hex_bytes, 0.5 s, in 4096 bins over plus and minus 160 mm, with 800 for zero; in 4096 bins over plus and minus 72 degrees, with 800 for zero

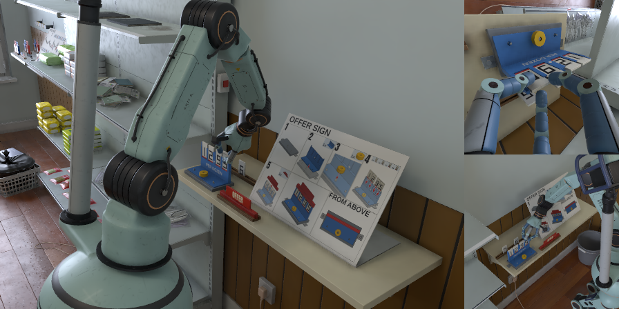R -3 555 1343, -36 77 53, 5 -55 83, 23, tips 0 -19 147, 17 10 147, -17 10 146. Base. Camera 1527, 1 38 92, 100 -3 0

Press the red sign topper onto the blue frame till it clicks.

7EC6965FC7F280F7F5D67800800800800800800800800800800800800
